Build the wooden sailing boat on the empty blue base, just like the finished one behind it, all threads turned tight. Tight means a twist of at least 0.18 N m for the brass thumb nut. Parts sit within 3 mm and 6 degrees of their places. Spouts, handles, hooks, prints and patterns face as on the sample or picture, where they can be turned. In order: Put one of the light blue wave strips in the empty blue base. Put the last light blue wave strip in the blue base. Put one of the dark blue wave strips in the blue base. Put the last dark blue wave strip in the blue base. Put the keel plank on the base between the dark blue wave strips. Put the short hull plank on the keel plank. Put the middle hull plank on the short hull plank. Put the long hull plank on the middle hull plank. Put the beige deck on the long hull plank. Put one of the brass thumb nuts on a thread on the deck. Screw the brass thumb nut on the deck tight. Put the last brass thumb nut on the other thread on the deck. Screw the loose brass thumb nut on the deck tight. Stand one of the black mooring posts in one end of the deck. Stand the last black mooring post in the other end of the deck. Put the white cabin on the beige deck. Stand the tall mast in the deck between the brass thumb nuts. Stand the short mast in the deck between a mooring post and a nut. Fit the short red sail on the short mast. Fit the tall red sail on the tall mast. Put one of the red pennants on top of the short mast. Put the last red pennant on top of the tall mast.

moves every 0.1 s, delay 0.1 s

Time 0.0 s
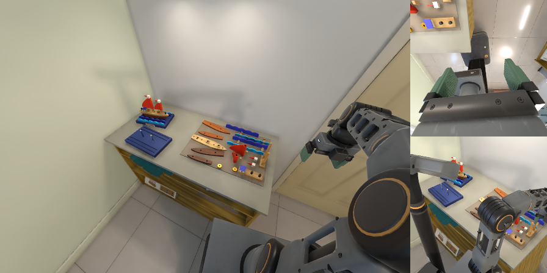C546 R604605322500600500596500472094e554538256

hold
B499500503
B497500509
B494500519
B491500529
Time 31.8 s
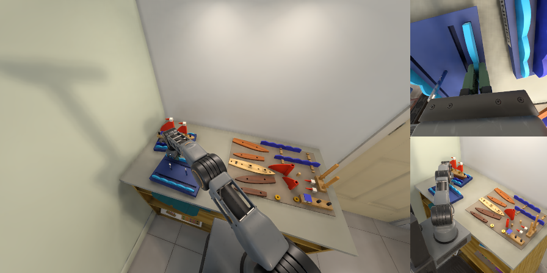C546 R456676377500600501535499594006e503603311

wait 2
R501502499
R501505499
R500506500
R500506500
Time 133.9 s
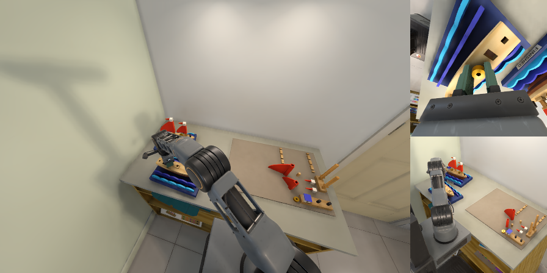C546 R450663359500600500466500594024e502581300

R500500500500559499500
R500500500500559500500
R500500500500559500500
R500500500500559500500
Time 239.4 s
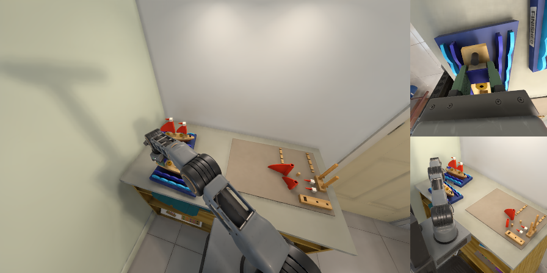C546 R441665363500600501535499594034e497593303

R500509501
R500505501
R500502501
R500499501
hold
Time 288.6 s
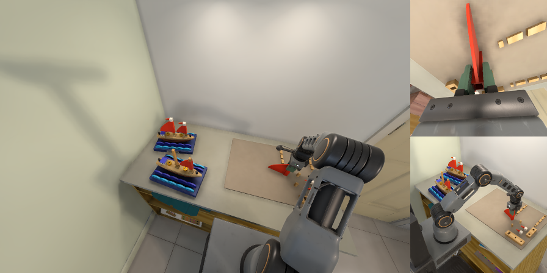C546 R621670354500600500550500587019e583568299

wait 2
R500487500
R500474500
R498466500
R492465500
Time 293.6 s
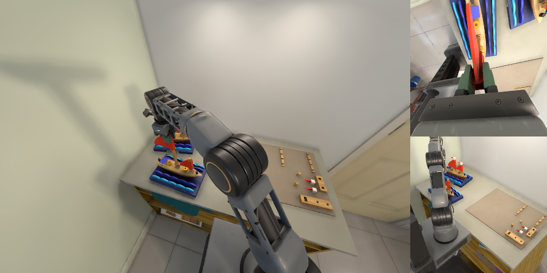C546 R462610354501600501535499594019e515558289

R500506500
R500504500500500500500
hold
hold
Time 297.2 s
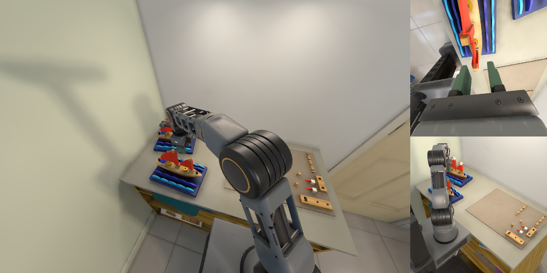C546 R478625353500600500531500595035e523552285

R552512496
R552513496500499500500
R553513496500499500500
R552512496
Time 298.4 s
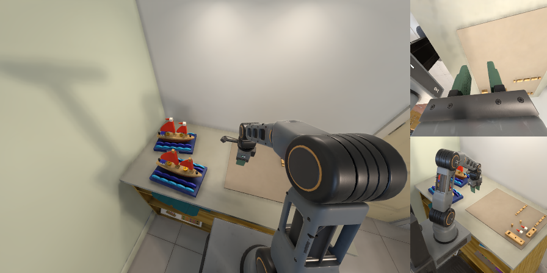C546 R550642348499600500530500595035e550544279

R552513497500503499500
R552513497
R552512497500502499500
R552513497500502499500
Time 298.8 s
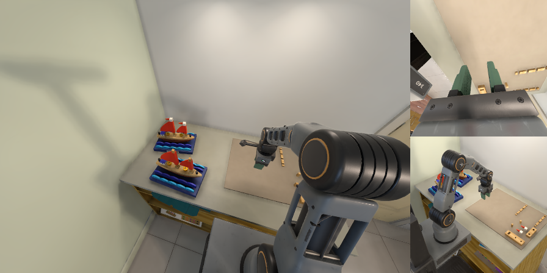C546 R572648346500600500533500594035e558546282

R552513497
R552513497500501500500
R552513497
R552513497
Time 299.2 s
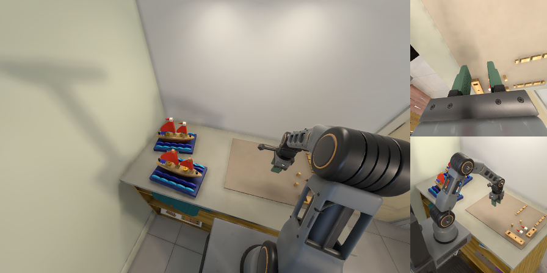C546 R595653344499600500535500594035e568550286

R553513497
R553513497500499499500
R553513497500498499500
R552513498500498499500
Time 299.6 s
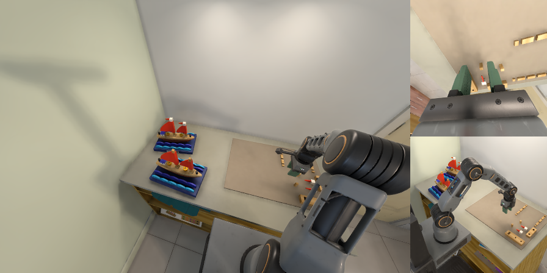C546 R618659342500600500534500594035e580558289

R552513498500497500500
R552514497500496500500
R550516497500496499500
R545520498500497499500
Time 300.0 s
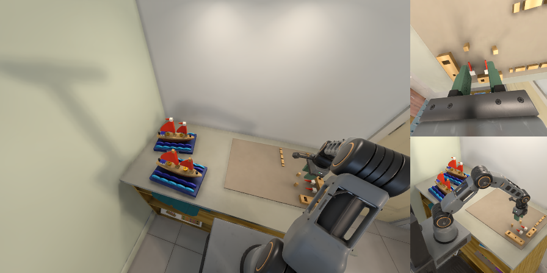C546 R641665341499600500529500596035e593569292

R530525500500498499500
R514527500
R505518501
hold
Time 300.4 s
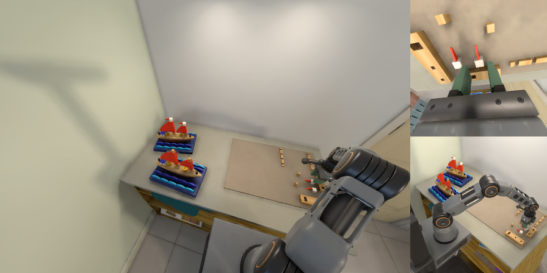C546 R652675340500600500527500596035e600578294

R500500501
R499500500500499500500
hold
hold
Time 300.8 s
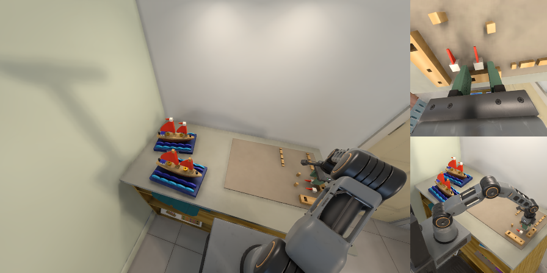C546 R652676340500600500526500597035e600578294

hold
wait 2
R500507500
R500515500
R500518500
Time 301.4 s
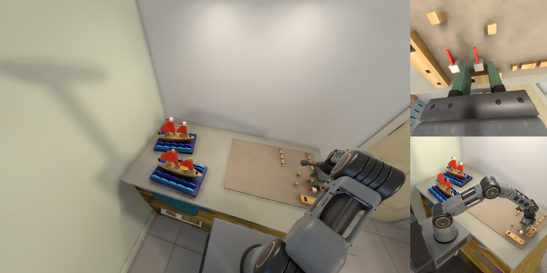C546 R652679340500600500526500597035e600580294

R500515500
R500509500
hold
R500500500
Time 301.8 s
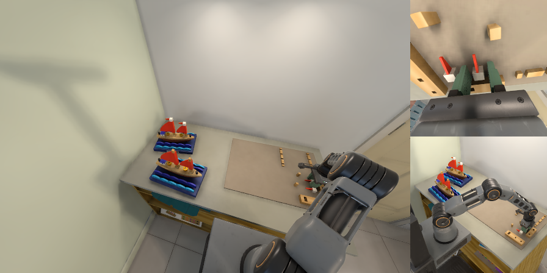C546 R652683340500600500526500597035e601583295

R500500500500500500465
hold
hold
hold
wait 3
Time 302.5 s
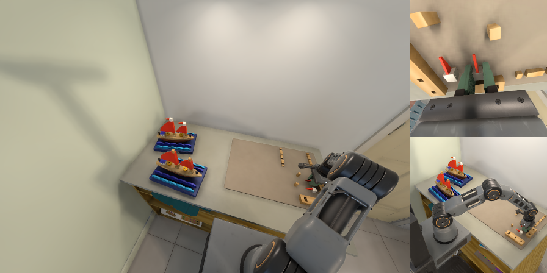C546 R652683340500600500526500597018e601583295

hold
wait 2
R500488500
R498475500500501500500
R487466501500502500500
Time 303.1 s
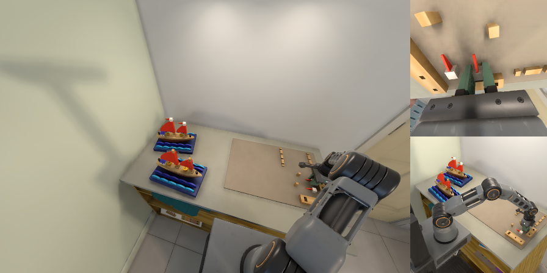C546 R652678340500600500527500596018e600579294

R474466501500503500500
R461473501500504500500
R452482502500504501500
R449487502500504501500
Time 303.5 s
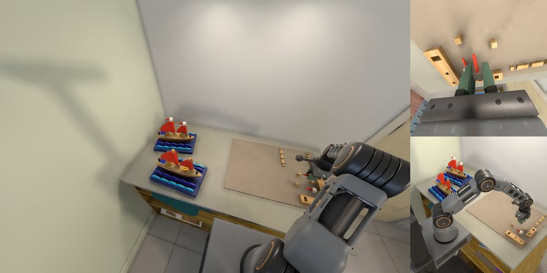C546 R636666341501600500532500595018e589566292

R448487502500504500500
R448487502500503500500
R448487502499503501500
R448487502
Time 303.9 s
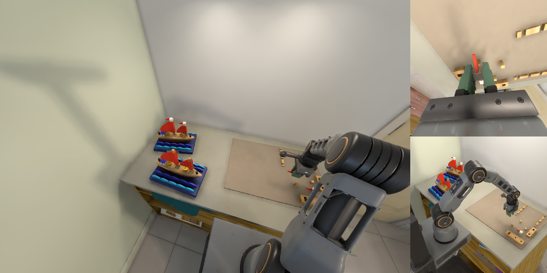C546 R613661342501600500537500593018e577556289

R448487502500501500500
R448487502500501500500
R448487503
R448487503500500501500
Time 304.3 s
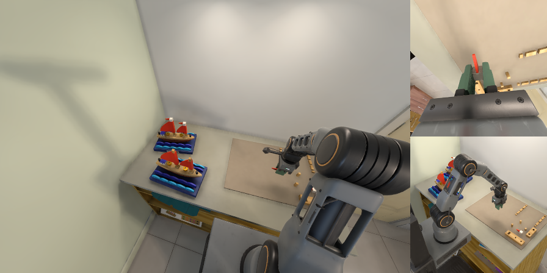C546 R591655343501600500538500592018e565549285

R448487502
R448487502500499501500
R448487503500498501500
R448487503
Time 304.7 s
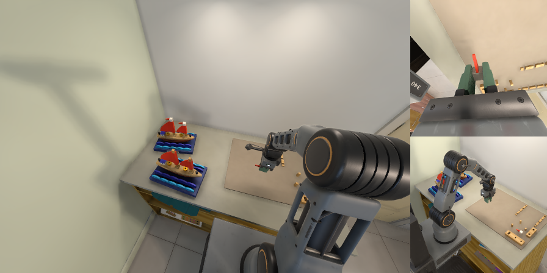C546 R571650343501600500537500593018e557546281

R448487503500498500500
R448487503500497500500
R448487503
R448486503500498501500
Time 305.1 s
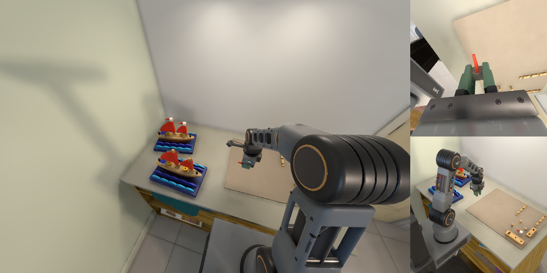C546 R545644344501600500534499594018e547543277

R448486503500498501500
R448487503500498501500
R448487503
R447487504
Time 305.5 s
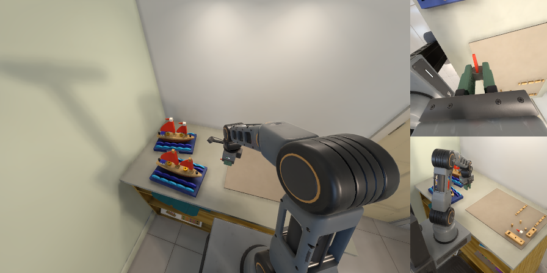C546 R523638345501600500532500595018e541543276

R447487504
R447488503
R448487503
R448487503500501500500
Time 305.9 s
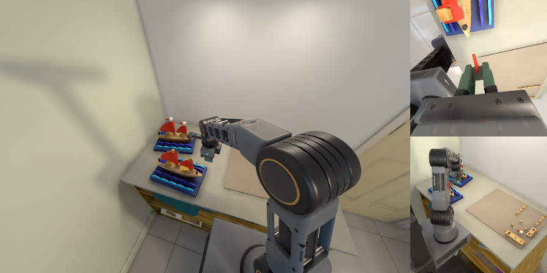C546 R500632346501600500532500595018e533545278

R450489503500502500500
R461498502500502501500
R474507501500502501500
R488507501
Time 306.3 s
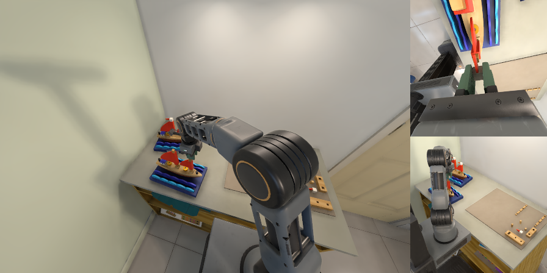C546 R483631347500600500535500594018e526549282

hold
R500500500
hold
hold
hold
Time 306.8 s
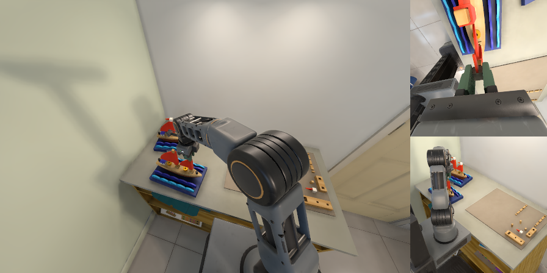C546 R482631347500600500535500594018e525549282

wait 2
R501503500
R501507500500500501500
R501508500
R500507500501500501500
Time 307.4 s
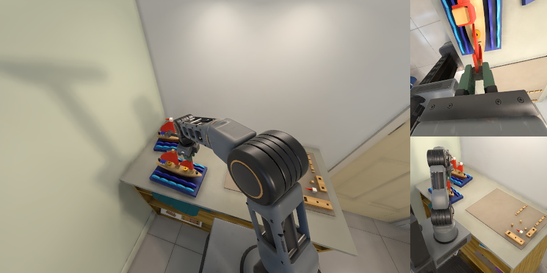C546 R482633347500600500535500594018e525550283

R500504500
hold
hold
R500503500
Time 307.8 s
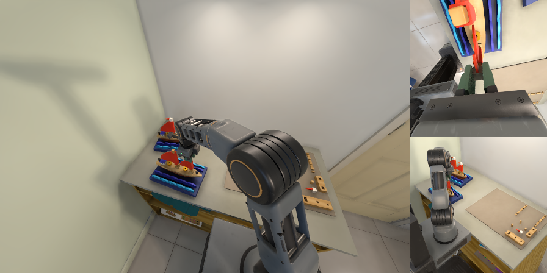C546 R482635347499600501535499594018e525550283

R500506499
R501507499
R501506500
R500504500
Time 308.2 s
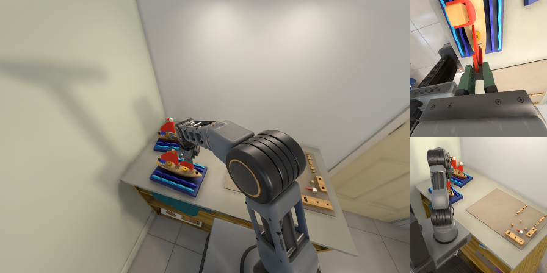C546 R482637347499600501535499594018e525550284

hold
R500502500
hold
R500502500500500500511
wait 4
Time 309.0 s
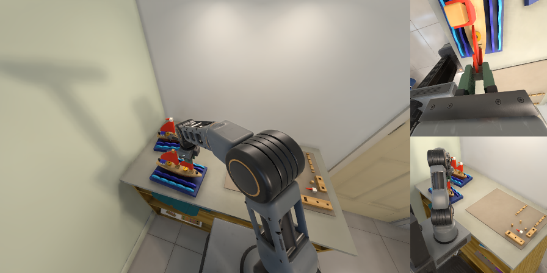C546 R482638347499600501535499594026e524550284

hold
hold
hold
R501485500500500500506
R505473500500499500500
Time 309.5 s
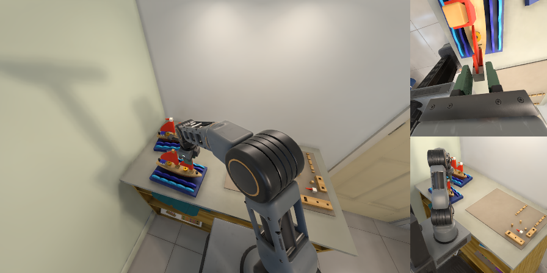C546 R482638347499600501535500594029e525550283

R523478498500498500500
R541491496500497500500
R551502494500497500500
R553509493500497500500
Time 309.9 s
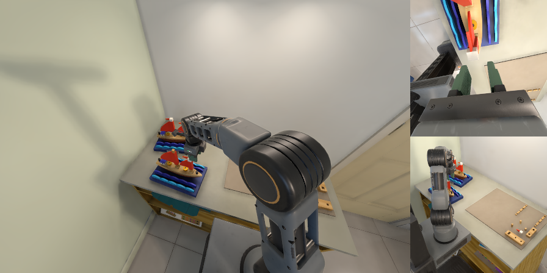C546 R494630346498600501532499595035e533545277

R554513494500498499500
R555513494500499499500
R555513494
R554513494
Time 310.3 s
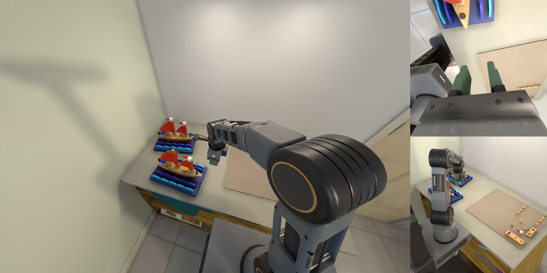C546 R518635343499600501530499596035e541542273

R554514494
R554514493500501499500
R554513493500502499500
R554513494500502499500
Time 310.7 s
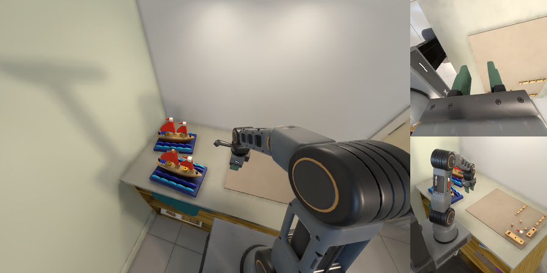C546 R541641340499600501530499595035e547541272

R554513495500502499500
R554514494499502499500
R554514494500502499500
R555514495500503499500
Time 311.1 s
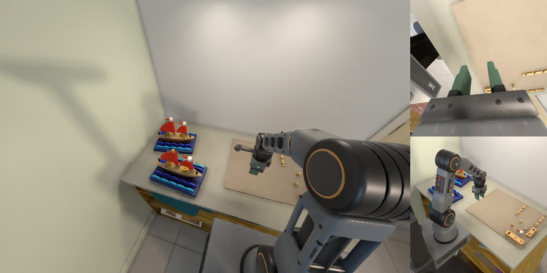C546 R565647338499600501533500594035e554542274

R555513495
R555513495
R555514494500501499500
R555514494
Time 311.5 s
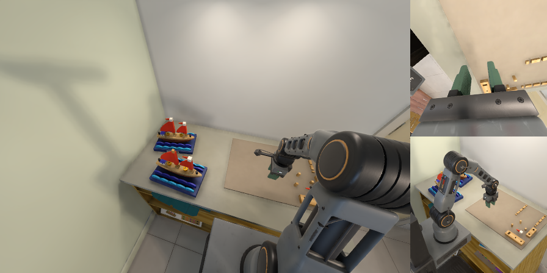C546 R588653335499600501535500594035e564546279

R554514495
R554514495499499499500
R555514495499498499500
R555514495500497499500
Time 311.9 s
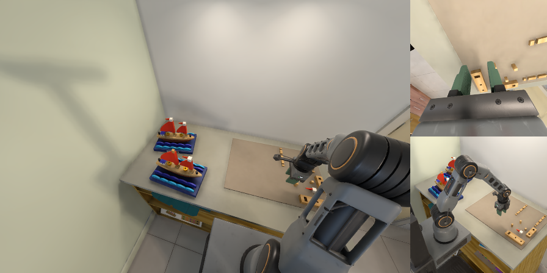C546 R612659332500600500535500594035e576552283

R555514495500497499500
R555514495500497500500
R553517495500496500500
R548521495500495499500
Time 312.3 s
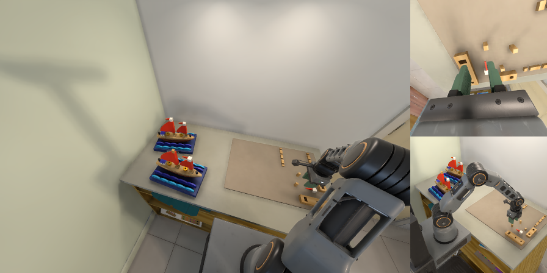C546 R632664330500600500531500595035e587559285

R532526497
R516528499
R506519501500499500500
R502507501
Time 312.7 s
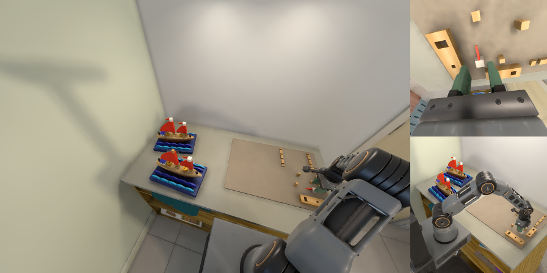C546 R647675328500600500527500596035e598570288

hold
hold
hold
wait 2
R500508500
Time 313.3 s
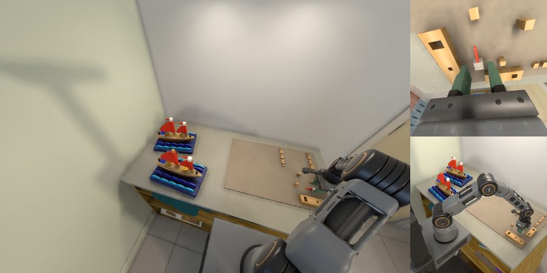C546 R647676328500600500526500597035e598571288

R500515500
R500518501
R500515501
R500509500
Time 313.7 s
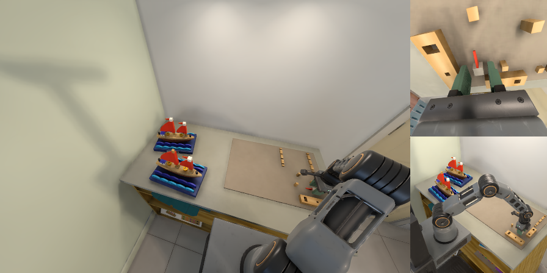C546 R647681328500600500526500597035e599574290

hold
hold
R500500500500500500465
R500500500
hold
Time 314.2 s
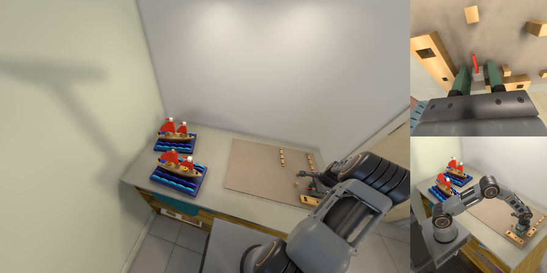C546 R647684329500600500526500597035e600575290

hold
hold
hold
hold
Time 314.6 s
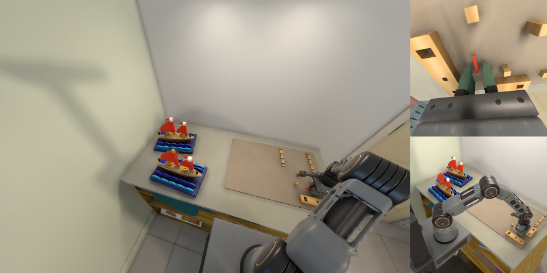C546 R647684328500600500526500597018e600575290

hold
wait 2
R500488500
R498475500
R488466502500501499500
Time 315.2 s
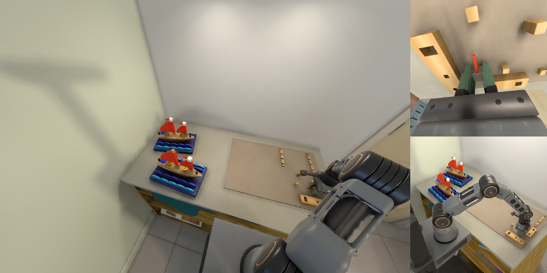C546 R647678328500600500526500597018e598572289

R476465504500502500500
R462472506500503500500
R453481506500503500500
R450485507500503500500
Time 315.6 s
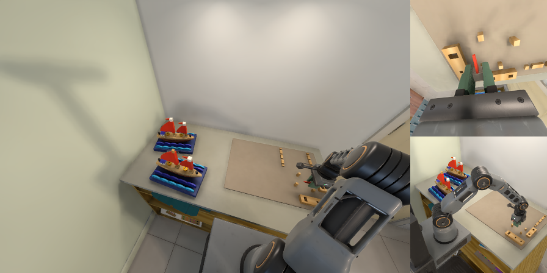C546 R632666331501600500530500595018e587560286

R449485507500503501500
R449485507
R449485507500501501500
R449485507
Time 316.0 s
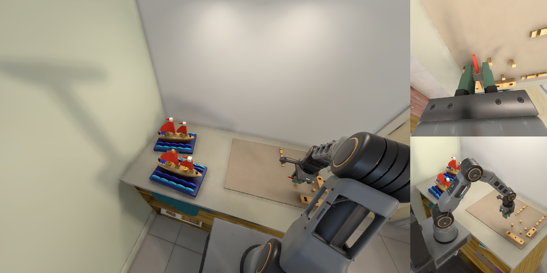C546 R610660334501600500533499595018e574551284

R449486507
R450486507
R449485507500499500500
R449485507500498500500
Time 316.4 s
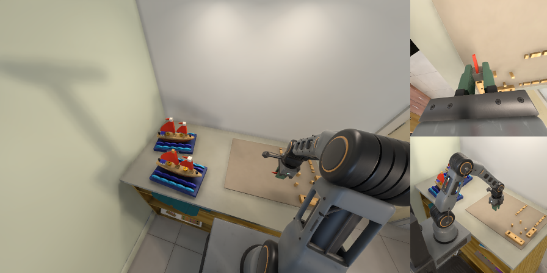C546 R588653337501600500532499595018e562546280

R449485507500498501500
R449485508499498501500
R449485508499497501500
R449485508500497501500
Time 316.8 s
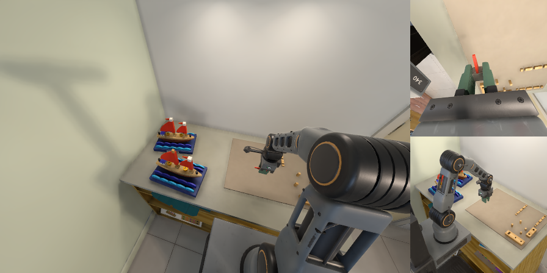C546 R565647340501600500529500596018e553543276

R449485508501497501500
R449485508
R449486508500498500500
R449485508500498500500
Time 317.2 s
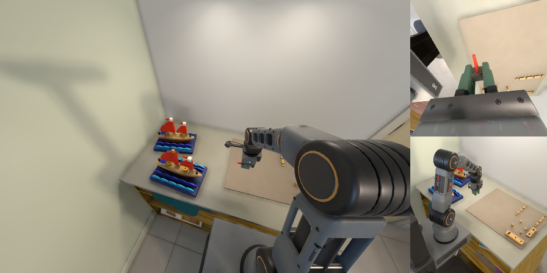C546 R543640343501600501526499597018e547542273

R449485509500498501500
R449485509
R448485509
R448485508
